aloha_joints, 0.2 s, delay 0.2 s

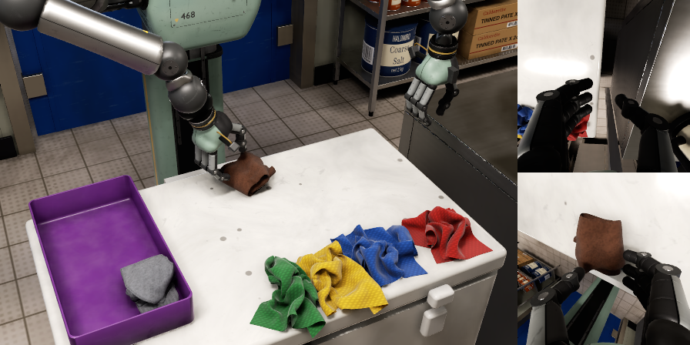R joints 114 40 -126 121 -40 19 -116, 425 -78 925, -13 42 -90, 26 -86 -44, 57, tips 0 -38 145, 23 37 147, 0 37 147, -23 37 147. L joints 128 46 -135 94 -73 24 41, 555 368 1003, 0 1 -100, 0 100 1, 34, tips 0 26 145, 23 -25 147, 0 -25 147, -23 -25 147. Torso joints 715. Base. Camera 1524 -527 1780, -72 34 -60, 43 90 0
[2.238, 0.797, -2.362, 1.632, -1.272, 0.421, 0.712, 0.27, 0.000, 0.026, 0.145, 0.023, -0.025, 0.147, 0.000, -0.025, 0.147, -0.023, -0.025, 0.147, 1.992, 0.696, -2.205, 2.106, -0.699, 0.323, -2.018, 0.45, 0.000, -0.038, 0.145, 0.023, 0.037, 0.147, 0.000, 0.037, 0.147, -0.023, 0.037, 0.147, 0.715, 0.000, 0.000, 0.000]

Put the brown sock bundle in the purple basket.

[2.238, 0.796, -2.362, 1.632, -1.272, 0.421, 0.712, 0.27, 0.000, 0.027, 0.145, 0.023, -0.025, 0.147, 0.000, -0.025, 0.147, -0.023, -0.025, 0.147, 1.945, 0.677, -2.213, 2.092, -0.677, 0.283, -2.030, 0.46, 0.000, -0.038, 0.145, 0.023, 0.037, 0.147, 0.000, 0.037, 0.147, -0.023, 0.037, 0.147, 0.715, 0.000, 0.000, 0.000]
